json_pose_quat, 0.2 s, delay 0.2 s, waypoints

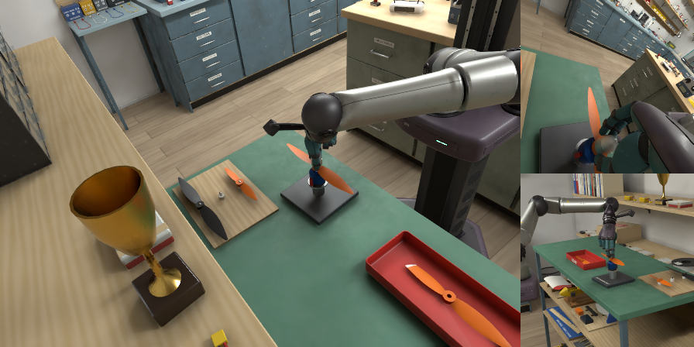R 502 -21 133, 0 -1 -100, -59 -81 1, 26, tips 14 25 124, 24 66 125, 6 66 126, -10 42 56, -22 41 51. Camera 904 517 711, -31 -68 -67, -83 53 -15
{"arm": {"position": [0.502, -0.021, 0.133], "rotation": [0.003, 0.951, -0.309, 0.001], "gripper": 0.026, "thumb": [0.014, 0.025, 0.124], "index": [0.024, 0.066, 0.125], "middle": [0.006, 0.066, 0.126], "ring": [-0.010, 0.042, 0.056], "little": [-0.022, 0.041, 0.051]}}

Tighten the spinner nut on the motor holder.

{"arm": {"position": [0.501, -0.021, 0.133], "rotation": [-0.001, 0.992, 0.125, -0.001], "gripper": 0.030, "thumb": [0.015, 0.023, 0.124], "index": [0.024, 0.070, 0.125], "middle": [0.006, 0.070, 0.126], "ring": [-0.010, 0.041, 0.060], "little": [-0.022, 0.040, 0.054]}}
